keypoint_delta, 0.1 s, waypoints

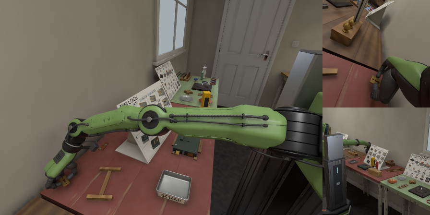R -346 523 380, -7 99 8, -63 2 -77, 8, tips 17 30 107, 18 62 108, 7 44 64, -10 43 56. Base. Camera 550, 2 45 89, 100 -3 0

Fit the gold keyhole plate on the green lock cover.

R502481489493500496504499509t500507497i501493497m500500500r500500500 B500500499
